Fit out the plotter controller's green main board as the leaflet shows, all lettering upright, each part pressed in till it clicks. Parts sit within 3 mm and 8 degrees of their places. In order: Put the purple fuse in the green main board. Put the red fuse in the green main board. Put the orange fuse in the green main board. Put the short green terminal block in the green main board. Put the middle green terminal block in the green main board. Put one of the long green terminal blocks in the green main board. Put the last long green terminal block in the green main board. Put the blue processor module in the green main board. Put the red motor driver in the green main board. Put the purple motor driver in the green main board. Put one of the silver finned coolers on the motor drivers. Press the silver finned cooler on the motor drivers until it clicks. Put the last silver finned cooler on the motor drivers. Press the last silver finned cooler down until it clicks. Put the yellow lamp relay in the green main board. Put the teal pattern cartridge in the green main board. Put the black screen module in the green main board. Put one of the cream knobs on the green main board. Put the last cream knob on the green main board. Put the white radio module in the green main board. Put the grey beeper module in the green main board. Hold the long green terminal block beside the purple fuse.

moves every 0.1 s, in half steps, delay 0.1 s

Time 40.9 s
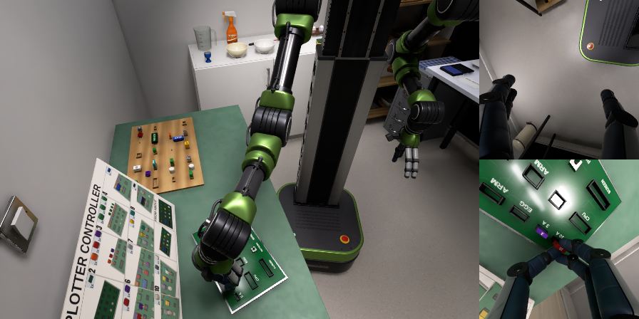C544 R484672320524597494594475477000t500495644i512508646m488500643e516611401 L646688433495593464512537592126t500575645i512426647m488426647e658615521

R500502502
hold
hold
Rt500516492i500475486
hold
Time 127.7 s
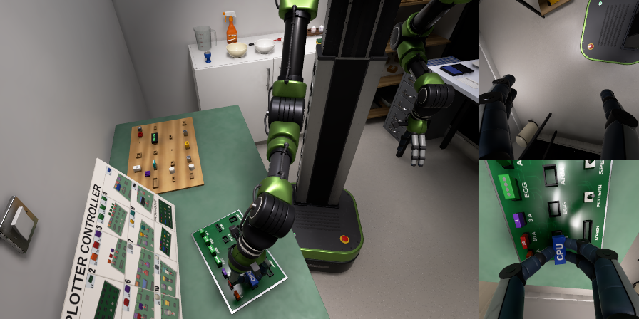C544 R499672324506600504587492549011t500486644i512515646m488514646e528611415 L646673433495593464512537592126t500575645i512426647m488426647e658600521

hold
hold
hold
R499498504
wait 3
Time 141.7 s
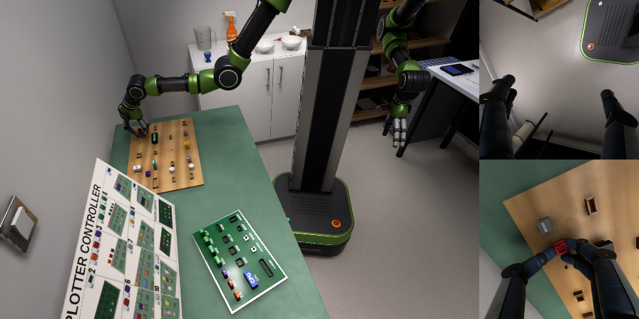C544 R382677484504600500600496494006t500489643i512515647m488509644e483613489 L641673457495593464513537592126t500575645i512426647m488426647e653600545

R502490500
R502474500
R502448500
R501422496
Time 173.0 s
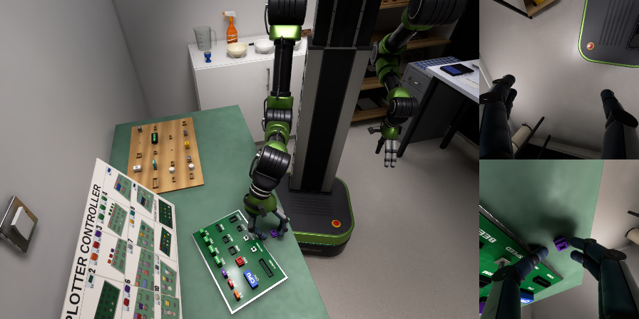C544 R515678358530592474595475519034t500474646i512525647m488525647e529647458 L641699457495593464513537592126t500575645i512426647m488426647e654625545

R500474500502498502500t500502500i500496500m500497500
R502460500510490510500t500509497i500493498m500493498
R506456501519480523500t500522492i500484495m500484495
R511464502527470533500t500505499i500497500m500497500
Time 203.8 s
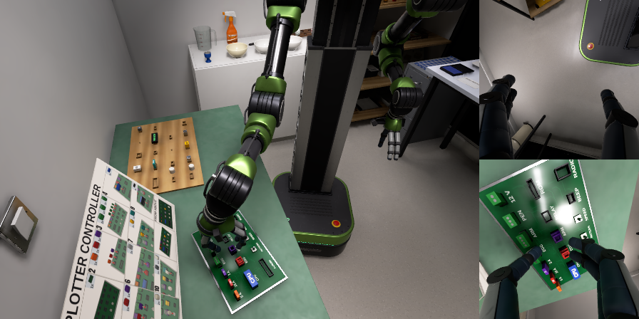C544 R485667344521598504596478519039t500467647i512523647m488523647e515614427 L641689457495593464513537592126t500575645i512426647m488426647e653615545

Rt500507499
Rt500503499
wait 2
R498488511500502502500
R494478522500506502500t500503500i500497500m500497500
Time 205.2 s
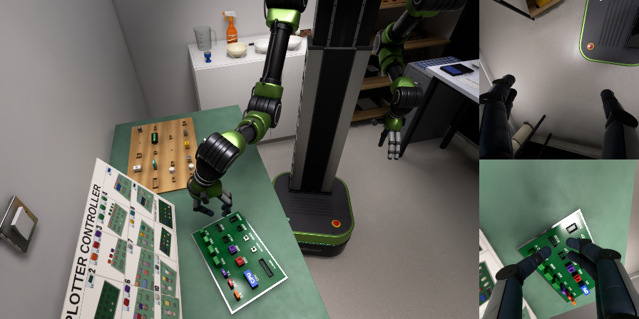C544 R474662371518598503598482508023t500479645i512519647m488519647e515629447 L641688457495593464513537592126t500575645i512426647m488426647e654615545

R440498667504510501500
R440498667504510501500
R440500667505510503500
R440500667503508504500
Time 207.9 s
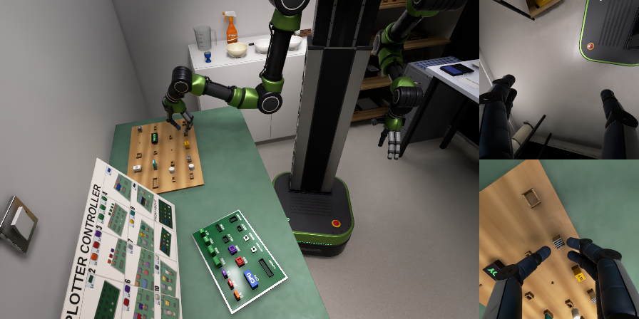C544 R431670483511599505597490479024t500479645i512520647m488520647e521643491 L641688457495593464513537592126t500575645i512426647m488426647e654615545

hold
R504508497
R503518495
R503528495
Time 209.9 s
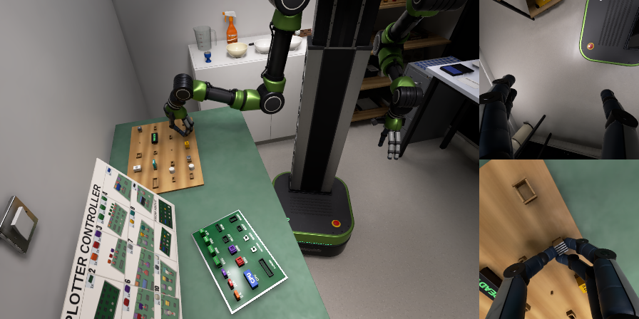C544 R431676483511599505597490479001t500490644i512515647m488500643e524643491 L641688457495593464513537592126t500575645i512426647m488426647e654615545

R502472500t500520489i500476489m500490495
R506448491
R511426475502496500500t500518490i500474488
R523420442502494500500t500517491
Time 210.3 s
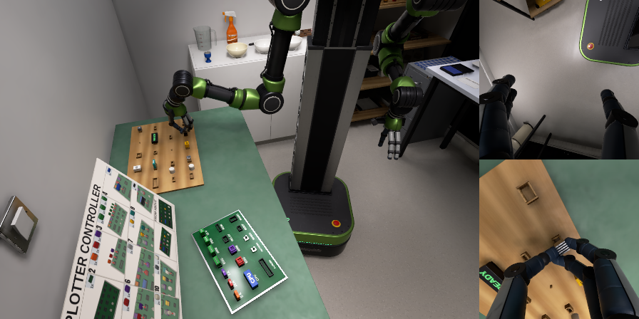C544 R432672482511599505597490480000t500492643i512516648m488495641e523643491 L641688457495593464513537592126t500575645i512426647m488426647e654615545

R539426400502490500500i500473487
R552444365500490498500
R562462343500490498500
R566478334500492498500
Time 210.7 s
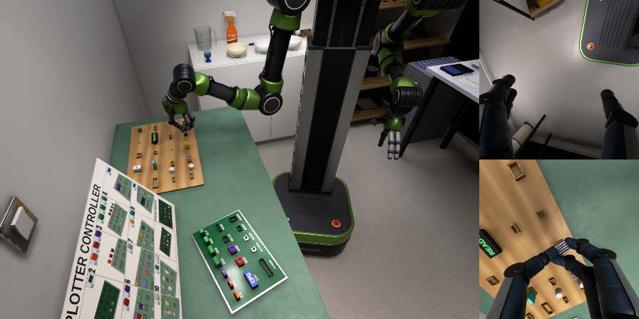C544 R437661466511599507598490484000t500492643i512516648m488495641e520643488 L641688457495593464513537592126t500575645i512426647m488426647e654615545

R569486329500492498500
R569492327500492498500
R569494327
R569496325500494498500
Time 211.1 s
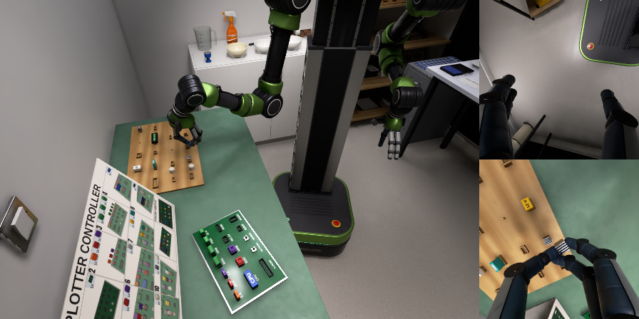C544 R448658439511599508599490489000t500492643i512516648m488495641e519642482 L641688457495593464513537592126t500575645i512426647m488426647e654615545

R569496327500494498500
R569498327500494498500t500516492i500472486
R569498327500494500500
R569498327500494500500
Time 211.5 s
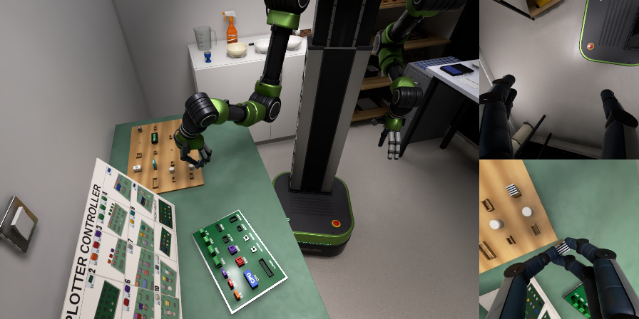C544 R459658411512599509599489492000t500492643i512516648m488495641e516639469 L641688457495593464513537592126t500575645i512426647m488426647e654615545

R569500327500492498500
R569500329498492498500
R569502329498492498500
R569504329498492500500
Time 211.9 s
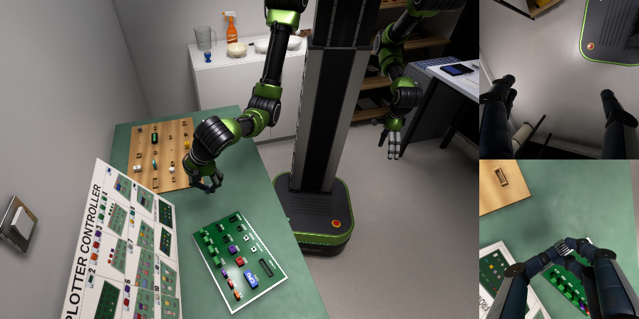C544 R470658383512599510599489496000t500492643i512516648m488495641e515632453 L641688457495593464513537592126t500575645i512426647m488426647e654615545

R568508331498492500500
R564516342500492498500
R555526360500490498500
R544540393498490498500
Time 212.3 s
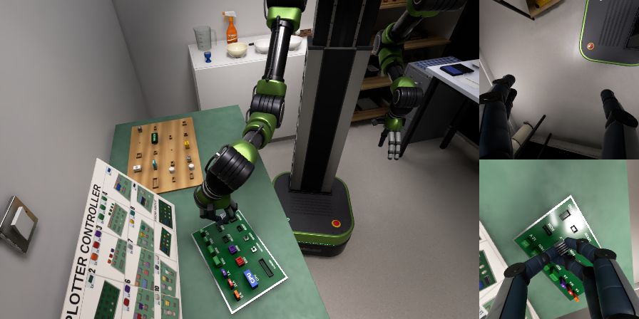C544 R481660356512599511599488500000t500492643i512516647m488495641e516620434 L641688457495593464513537592126t500575645i512426647m488426647e654615545

R529550431
R515550464498494500500t500516493i500471485
R505538485
R501522496
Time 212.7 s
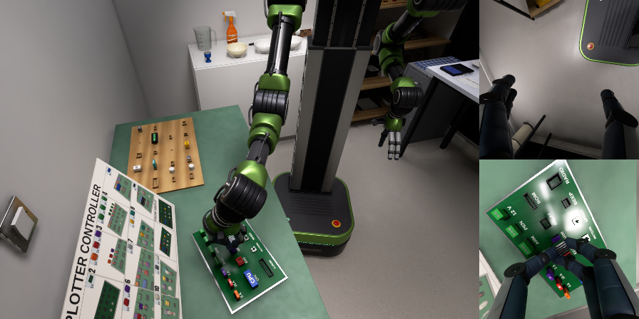C544 R485668345512599512599488505000t500491644i512515647m488494641e517610423 L641688457495593464513537592126t500575645i512426647m488426647e654615545

hold
R500504502
hold
hold
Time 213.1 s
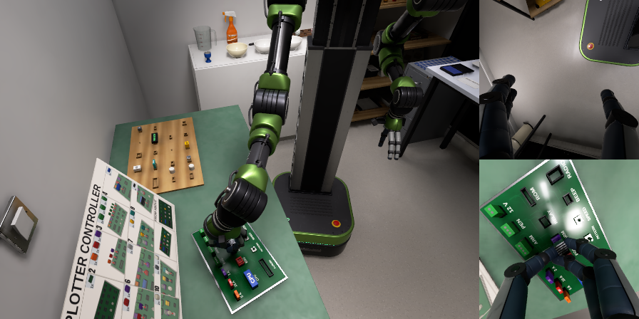C544 R485670344511599511599488505000t500491644i512515647m488494641e517609423 L641688457495593464513537592126t500575645i512426647m488426647e654615545

hold
hold
hold
R499498504
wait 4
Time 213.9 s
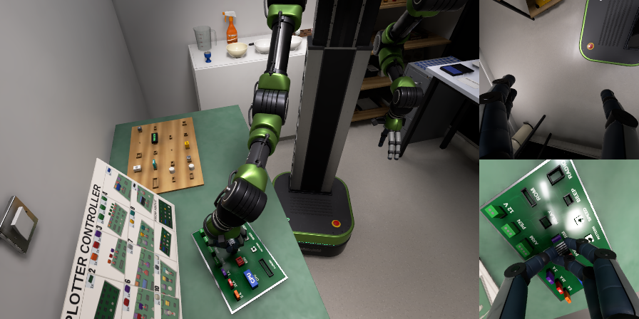C544 R485670344511599511599488505000t500491644i512515647m488494641e517610423 L641688457495593464513537592126t500575645i512426647m488426647e654615545

R498500502502500502500
R498504500505502503500
R498504500
R500504500
hold
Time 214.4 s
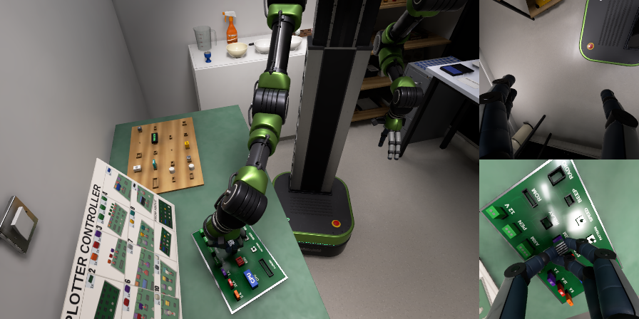C544 R485671344510599513599489504000t500491644i512515647m488494641e517608422 L641688457495593464513537592126t500575645i512426647m488426647e654615545

R500500502
Rt500516493i500471485
hold
hold
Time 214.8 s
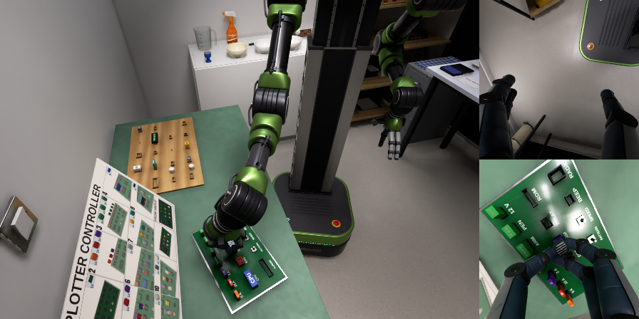C544 R485671344510599513599489504000t500491644i512515647m488494641e517608421 L641688457495593464513537592126t500575645i512426647m488426647e654615545

hold
R502500502
R502504502
R502508500
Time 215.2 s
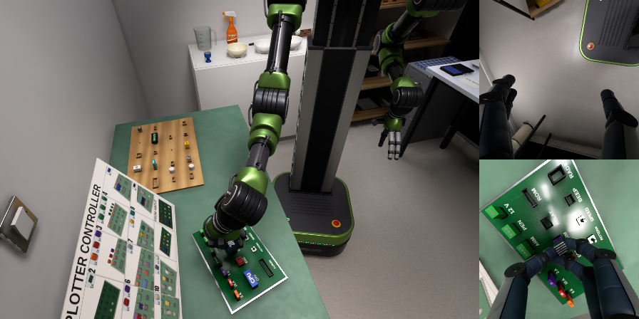C544 R485672344510599513599489504000t500491644i512515647m488494641e517608421 L641688457495593464513537592126t500575645i512426647m488426647e654615545

R500508500
R500506502
R500504502
hold
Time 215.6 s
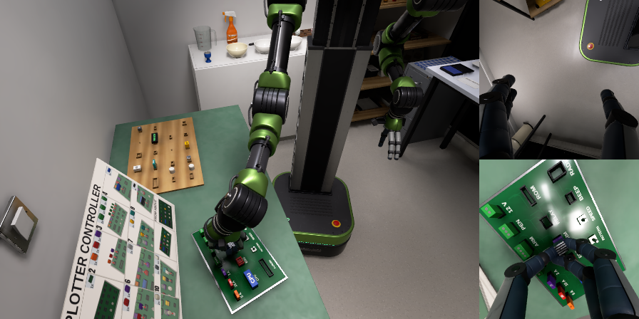C544 R485673344510599513599489504000t500491644i512515647m488494641e517607421 L641688457495593464513537592126t500575645i512426647m488426647e654615545

hold
hold
R501498504t500509496i500481492m500497499
R501496504t500502500i500497499m500499500
R503496504t500499500i500501500m500501500
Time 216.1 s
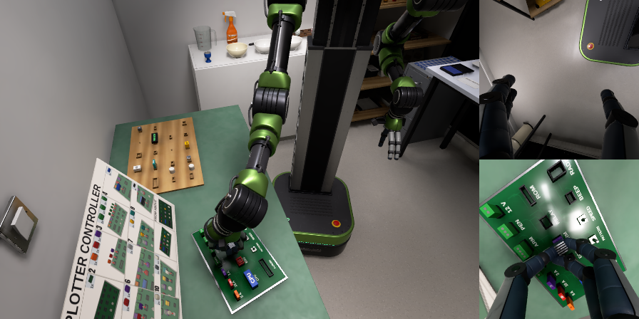C544 R485673344510599513599489504000t500491644i512515647m488494641e517607421 L641688457495593464513537592126t500575645i512426647m488426647e654615545

R505496503t500498500i500502500m500503500
Rt500496500i500503500m500504500
Rt500495500i500504499m500510502
Rt500495500i500502499m500516504
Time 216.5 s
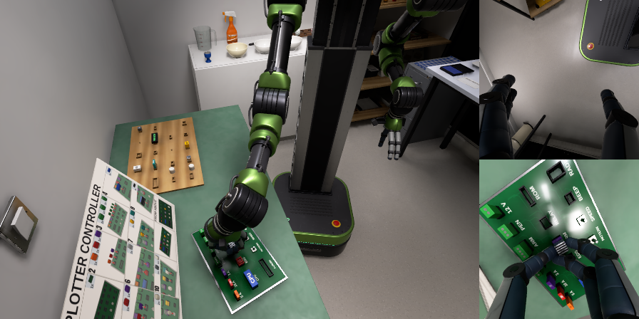C544 R485673344510599513599489504002t500488645i512518647m488496641e517608421 L641688457495593464513537592126t500575645i512426647m488426647e654615545

Ri500499500m500517505
Rt500498501i500497500m500513504
Ri500497500
R502494502
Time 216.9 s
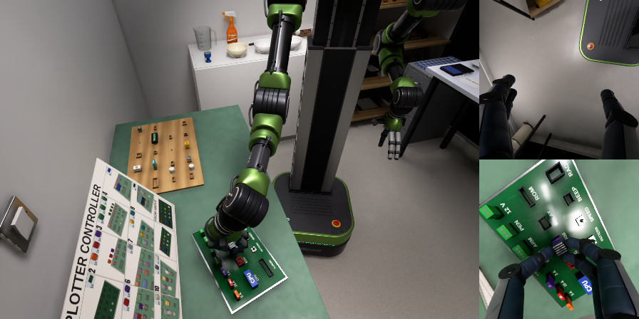C544 R485673344510599513599489504016t500483645i512519647m488513645e518608421 L641688457495593464513537592126t500575645i512426647m488426647e654615545

R502488502
R502480502i500499500
R502474502498498498500
R503470504497500496500
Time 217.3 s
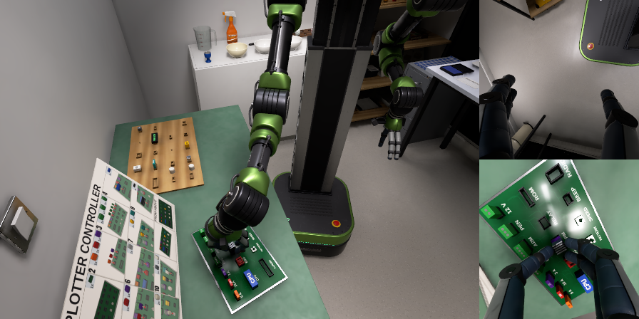C544 R486672344510599513599489504017t500483646i512517647m488516646e518608422 L641688457495593464513537592126t500575645i512426647m488426647e654615545

R507470505494500493500m500501500
R510476508492502489500
R514482509489502486500
R516488509487502484500
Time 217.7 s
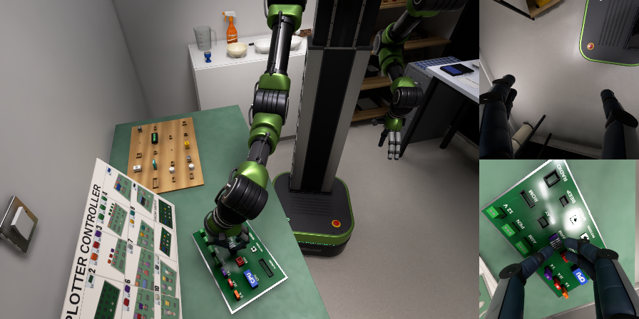C544 R486667344513599511599486504017t500483646i512517647m488516646e518610423 L641688457495593464513537592126t500575645i512426647m488426647e654615545

R516494509487502484500
R512500508487502486500
R509502506492502489500
R507502505494502493500
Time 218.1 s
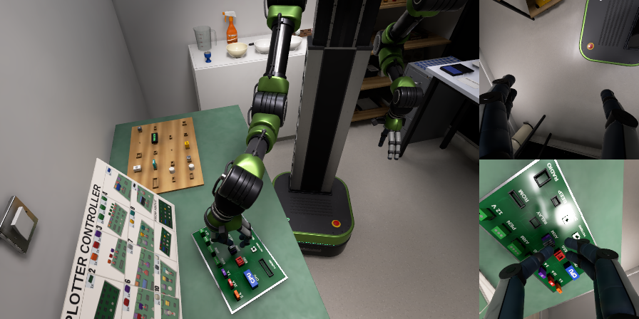C544 R489666346521598503598479505017t500483646i512517647m488517646e517615428 L641688457495593464513537592126t500575645i512426647m488426647e654615545

hold
hold
hold
hold
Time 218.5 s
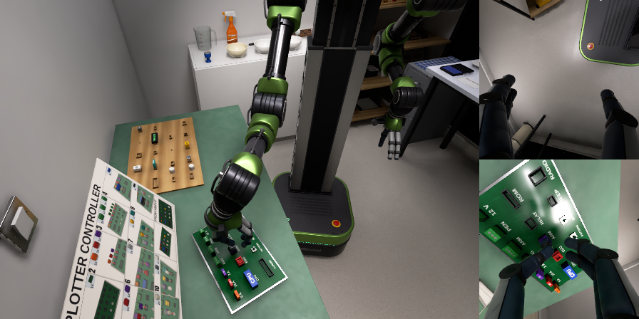C544 R490667346524597501597476504017t500483646i512517647m488517646e517616429 L641688457495593464513537592126t500575645i512426647m488426647e654615545

hold
R499498504
R499502504
R499506504
R501510504
R503512504
R503514504t500499500
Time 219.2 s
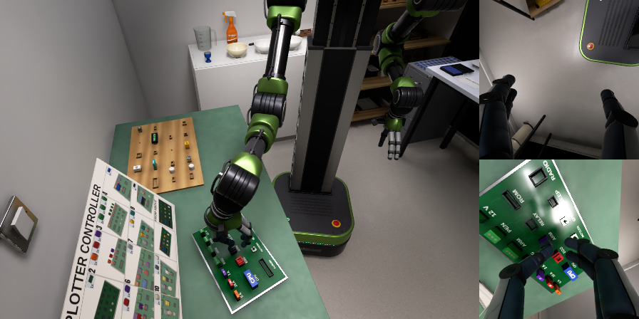C544 R490667346524597501597476504016t500483646i512517647m488517646e517616429 L641688457495593464513537592126t500575645i512426647m488426647e654615545

R503518504
R505522505t500497501
R505524505
R507528505t500494502
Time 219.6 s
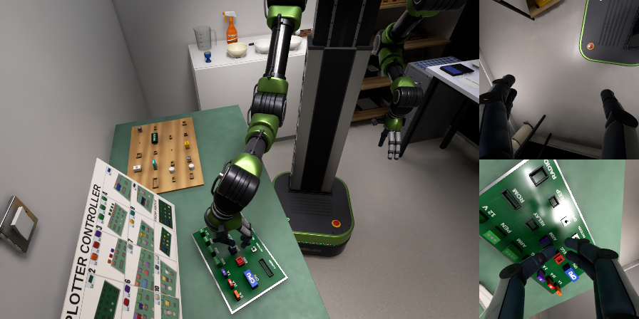C544 R489668346524597500597476504013t500486644i512517647m488517646e517616429 L641688457495593464513537592126t500575645i512426647m488426647e654615545

R507528505t500493503
Rt500491504
Rt500489505
Rt500488505
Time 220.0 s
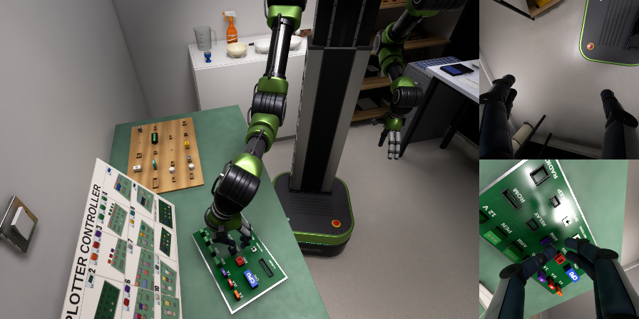C544 R489669346523597500597477504012t500488643i512517647m488517646e517616429 L641688458495593464513537592126t500575645i512426647m488426647e653615545

R500500498500500500500t500487505
Rt500486506
Rt500486505
hold
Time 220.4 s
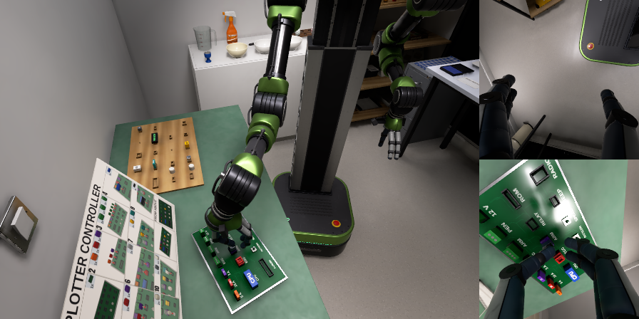C544 R489668346522597500597478504015t500485644i512517647m488517646e517617429 L642688457495593464513537592126t500575645i512426647m488426647e654615545

Rt500488504
Rt500488504
Rt500488504
R498508500t500487503
R500504502
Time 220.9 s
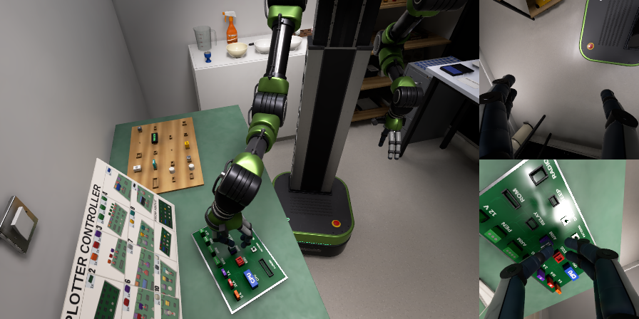C544 R490668346522597500597478504016t500483646i512517647m488517646e517616429 L642688457495593464513537592126t500575645i512426647m488426647e654615545

R498500502
R498494502
R498490502
R498490502t500492501
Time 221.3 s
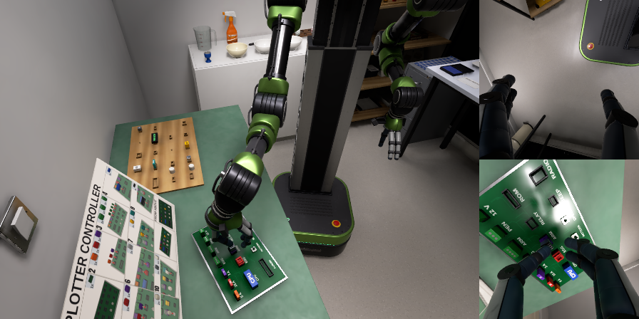C544 R490667346523597500597477504022t500477647i512517647m488517646e517617430 L642688457495593464513537592126t500575645i512426647m488426647e654615545

Rt500496500
R500494502t500500499
Rt500508498
Rt500509498
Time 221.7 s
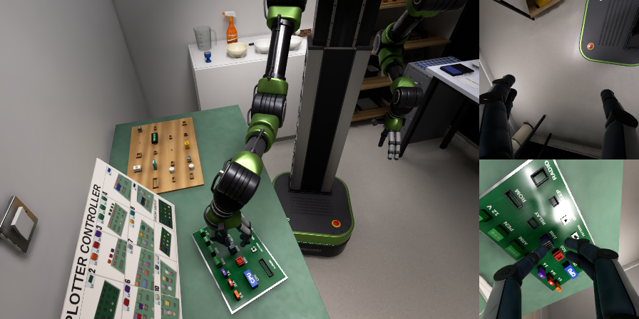C544 R489666346523597500597477504027t500473648i512517647m488517646e517617430 L641688457495593464513537592126t500575645i512426647m488426647e654615545

Rt500508498
R500496502
R497488507500502500500
R493478516t500498500i500503500m500503500
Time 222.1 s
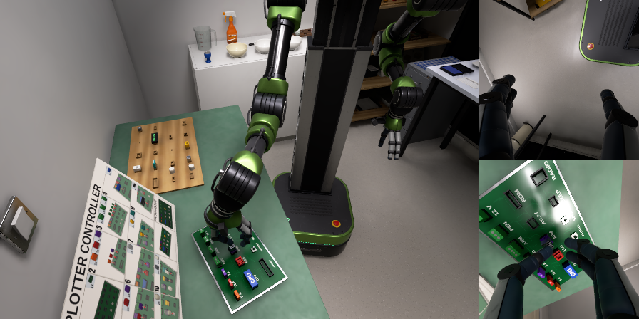C544 R489666346523597500597477504018t500482645i512517647m488517646e517617430 L641688457495593464513537592126t500575645i512426647m488426647e654615545

R483476538498506502500t500497500i500504500m500504500
R470478565498508502500
R454486597498510502500
R441490622498510502500
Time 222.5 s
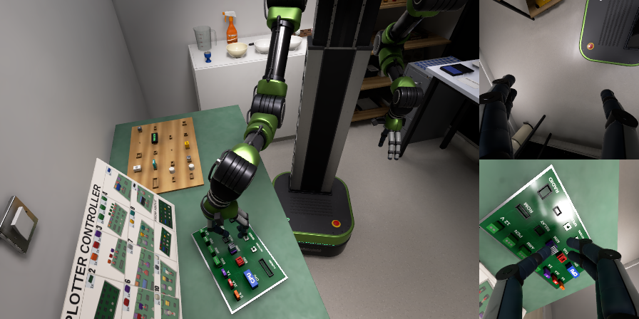C544 R486662352522598498598478501024t500479645i512520647m488520646e517620433 L641688457495593464513537592126t500575645i512426647m488426647e654615545

R433494640498510502500 L500500502
R429496651498510502500
R425498656498508502500
R424500658498508502500
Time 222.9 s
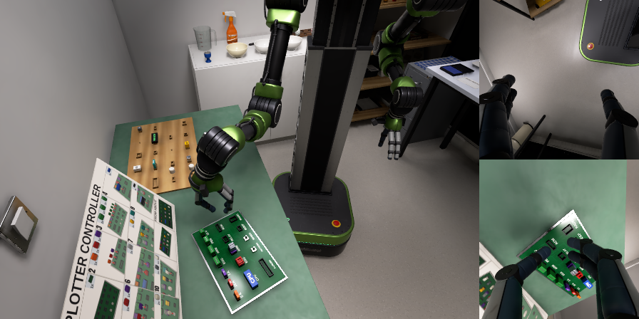C544 R475662374521598496598479496025t500479645i512520647m488520646e515630448 L641688457495593464513537592126t500575645i512426647m488426647e653615545

R424500658498508502500
R426500658500508502500
R426500658501508504500
R424500658501510504500
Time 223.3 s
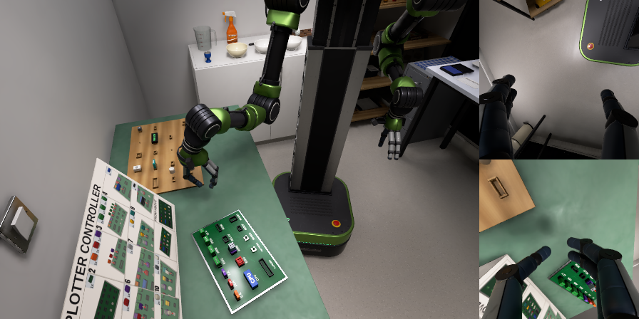C544 R462662399519598493598480492025t500479645i512520647m488520646e515637464 L641688457495593464513537592126t500575645i512426647m488426647e653615545

R426502658499510504500
R425502656499510504500
R433504644499510504500
R438506629501510504500
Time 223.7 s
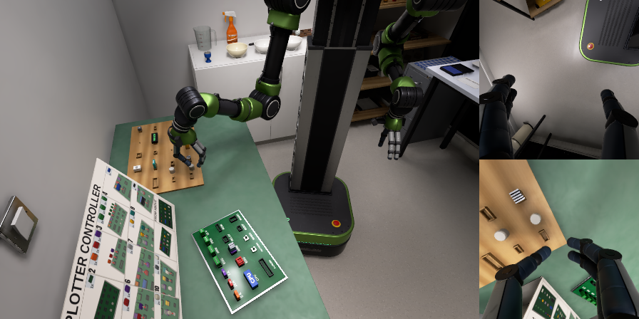C544 R450662424517598491597482487025t500479645i512520647m488520646e516641476 L641688457495593464513537592126t500575645i512426647m488426647e653615545

R453514601500510502500
R464522575500508502500
R481524545500506502500
R491520524
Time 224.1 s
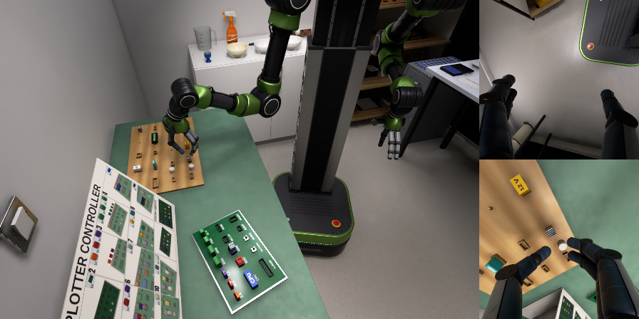C544 R442665440516598490597483482025t500479645i512520647m488520646e518642482 L641688457495593464513537592126t500575645i512426647m488426647e653615545

R498512509
hold
hold
hold
